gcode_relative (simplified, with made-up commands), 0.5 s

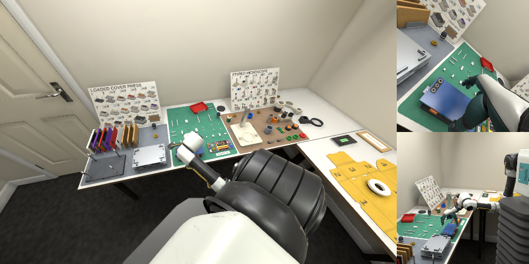R 389 -347 855, -1 -4 -100, 84 -54 1, 93, tips 15 -7 124, 23 101 126, 6 101 125, -10 40 66, -22 39 59. Base. Head -47 49. Camera 48 -61 1505, 45 -48 -76, -73 -69 1

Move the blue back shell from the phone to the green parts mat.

G91 G1 X3.5 Y0.4 Z-21.1 A0.1 B0.0 C-0.5 S93.2
